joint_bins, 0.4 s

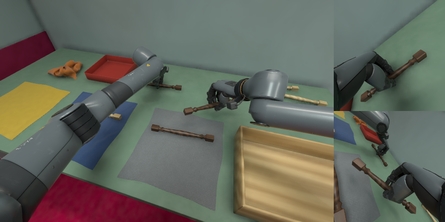R joints 68 86 -80 130 44 -37 58, 571 -155 93, 18 8 -98, 88 44 19, 16, tips 17 28 123, 25 61 124, 6 60 124, -13 57 121. L joints 66 20 -47 49 44 -57 27, 792 79 17, 1 -2 -100, -98 20 -1, 16, tips 17 -28 124, 25 -60 126, 6 -61 124, -14 -59 121. Torso joints 540. Base. Head 3 46. Camera 131 4 496, 70 3 -72, 5 -100 0

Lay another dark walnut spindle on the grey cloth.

105 94 129 158 40 39 220 3 128 128 128 128 128 128 128 128 128 128 128 128 128 128 128 128 128 128 128 3 128 128 128 128 128 128 128 128 128 128 128 128 128 128 128 128 128 128
